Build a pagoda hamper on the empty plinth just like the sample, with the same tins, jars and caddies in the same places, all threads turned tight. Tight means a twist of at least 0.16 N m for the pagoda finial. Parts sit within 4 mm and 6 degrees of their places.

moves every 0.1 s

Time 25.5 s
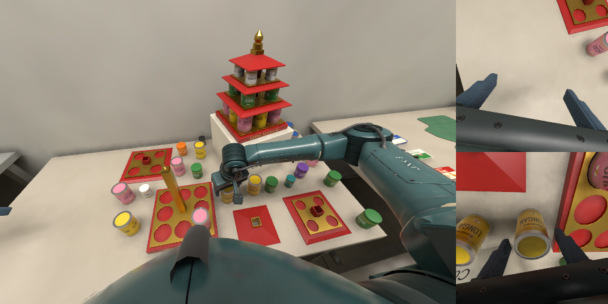C544 R500628330491598519410500457072e579561317 L338603302517587547594500466110e367543214 E490544

R500509500
R500505500
hold
hold
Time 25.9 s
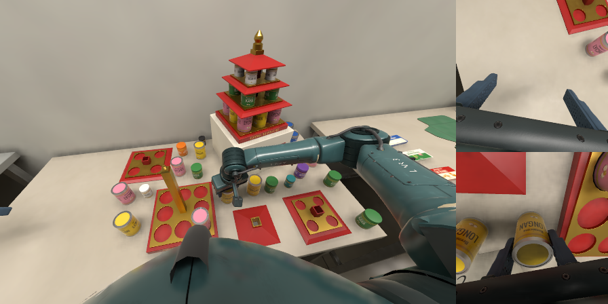C544 R500630330491598519410500457052e578562317 L338603302517587547594500466110e367543214 E490544

hold
R499490500
R497479498500498500500
R489471495500496500500
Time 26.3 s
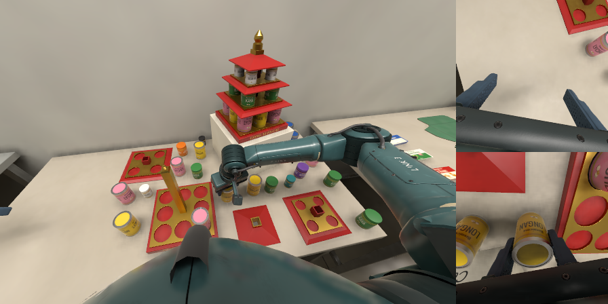C544 R499627329491598519410500456052e578560317 L338603302517587547594500466110e367543214 E490544

R480471488500493500500
R468476482500490500500
R459483478500489500500
R460493479500489500500
